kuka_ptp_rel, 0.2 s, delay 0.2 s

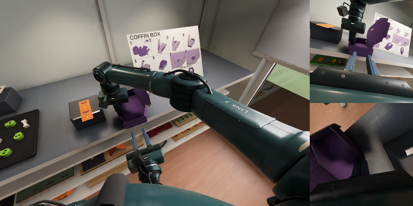R joints 79 -8 -88 41 78 -88 56, 556 31 854, -1 -8 -100, 11 99 -8, 1. L joints 30 8 -91 105 -60 -98 -90, 397 -33 885, 100 7 -2, 7 -99 8, 30. Torso joints 374. Base. Head -14 43. Camera 109 -20 1307, 71 -18 -68, -25 -97 0

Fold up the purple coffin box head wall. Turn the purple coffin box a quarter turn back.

R: PTP_REL {A1 0.72, A2 5.72, A3 -1.64, A4 9.64, A5 1.60, A6 1.13, A7 -11.06}
R: GRIP(0.0)
L: PTP_REL {A1 0.02, A2 3.60, A3 3.99, A4 9.24, A5 4.18, A6 -0.73, A7 -1.31}
L: GRIP(38.1)
